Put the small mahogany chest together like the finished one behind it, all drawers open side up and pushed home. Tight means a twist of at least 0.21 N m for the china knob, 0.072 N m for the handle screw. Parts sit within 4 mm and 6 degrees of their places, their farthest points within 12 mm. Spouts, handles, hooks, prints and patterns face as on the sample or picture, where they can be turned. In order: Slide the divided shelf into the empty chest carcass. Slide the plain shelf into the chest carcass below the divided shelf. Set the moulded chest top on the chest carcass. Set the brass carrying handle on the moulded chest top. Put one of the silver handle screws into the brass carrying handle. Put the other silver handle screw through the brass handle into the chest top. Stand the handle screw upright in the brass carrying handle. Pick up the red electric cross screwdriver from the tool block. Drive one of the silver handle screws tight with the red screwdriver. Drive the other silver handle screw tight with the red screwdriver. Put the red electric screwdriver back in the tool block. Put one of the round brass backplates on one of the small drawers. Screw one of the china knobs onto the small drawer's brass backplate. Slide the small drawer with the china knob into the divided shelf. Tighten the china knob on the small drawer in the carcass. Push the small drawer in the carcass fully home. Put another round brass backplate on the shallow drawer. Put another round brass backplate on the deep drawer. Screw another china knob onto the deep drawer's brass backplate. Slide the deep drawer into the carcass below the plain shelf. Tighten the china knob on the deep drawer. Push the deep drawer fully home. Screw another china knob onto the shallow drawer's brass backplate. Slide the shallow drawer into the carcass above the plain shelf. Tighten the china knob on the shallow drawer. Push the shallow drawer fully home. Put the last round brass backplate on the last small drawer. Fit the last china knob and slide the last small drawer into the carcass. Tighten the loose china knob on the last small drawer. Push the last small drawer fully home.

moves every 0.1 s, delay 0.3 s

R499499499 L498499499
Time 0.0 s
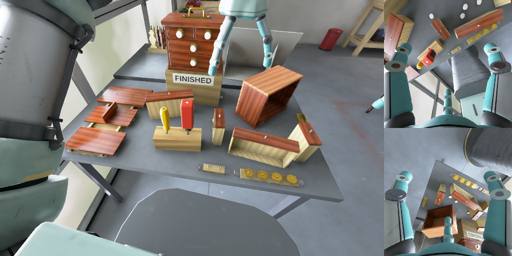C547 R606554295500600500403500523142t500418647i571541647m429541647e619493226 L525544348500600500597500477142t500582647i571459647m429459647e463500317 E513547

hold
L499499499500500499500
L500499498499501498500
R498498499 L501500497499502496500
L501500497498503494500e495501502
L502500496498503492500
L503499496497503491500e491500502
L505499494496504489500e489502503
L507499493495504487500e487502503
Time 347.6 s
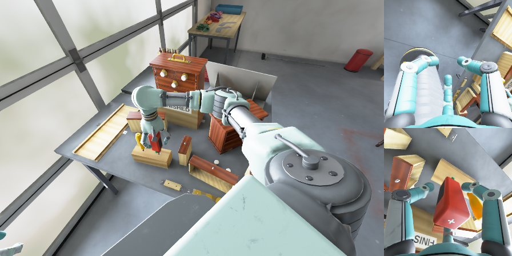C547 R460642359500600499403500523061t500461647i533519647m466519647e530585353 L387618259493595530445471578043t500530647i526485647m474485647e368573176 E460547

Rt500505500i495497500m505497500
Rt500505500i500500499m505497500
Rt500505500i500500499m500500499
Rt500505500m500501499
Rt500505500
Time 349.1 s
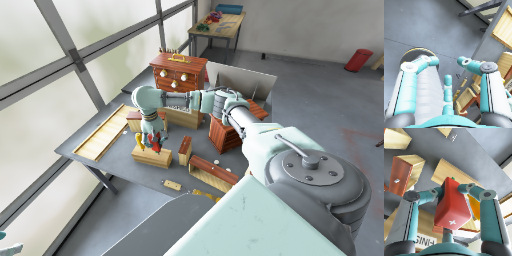C547 R460642359500600499403500523037t500480645i527514646m475513645e530585353 L387618259493595530445471578043t500530647i526485647m474485647e368573176 E460547

hold
R502497499
hold
hold
R501497500
hold
hold
Rt500515493i475489489m524489489
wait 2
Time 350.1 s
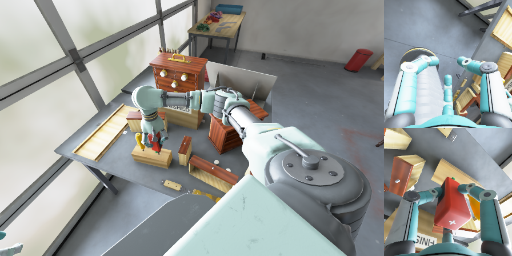C547 R460642359500600499403500523037t500480645i527515646m475513645e530585353 L387618259493595530445471578043t500530647i526485647m474485647e368573175 E460547

R501493499
R501484499
R501474499
R502467499
R502464499
R501463499
R501463500
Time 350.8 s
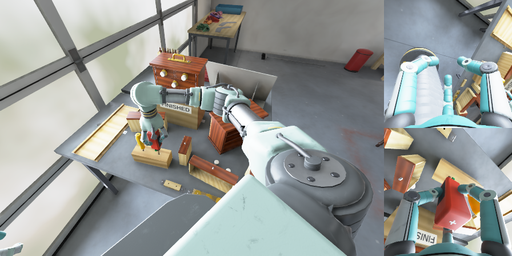C547 R460634359500600499403500523037t500480645i527515646m475513645e530581354 L387618259493595530445471578043t500530647i526485647m474485647e368573175 E460547

R501463499
R505462501
R512460502500502500500i475490489m525490489
R525456506500504500500e519473505
R540451510500506500500
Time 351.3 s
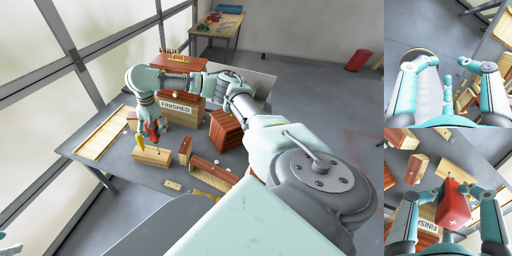C547 R460620359500600499403500523037t500480645i527515646m475513645e530570357 L387618259493595530445471578043t500530647i526485647m474485647e368573175 E460547

R551448513499507500500
R559448516500509500500
R562451517500510500500
R565456518500512500500
R566459519500513500500
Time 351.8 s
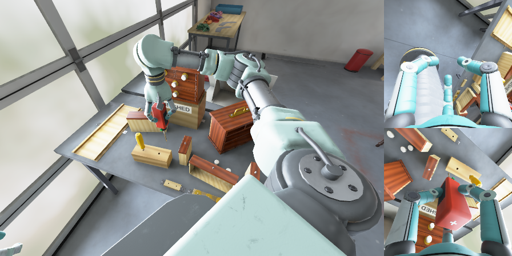C547 R475601363500600499405500531037t500480645i526516646m474514646e545556358 L387618259493595530445471578043t500530647i526485647m474485647e368573175 E460547

R568463521500514499500
R569466522500515499500
R571470523500516499500t500513494m526490488
R572473523500517500500
R572477524500517500500
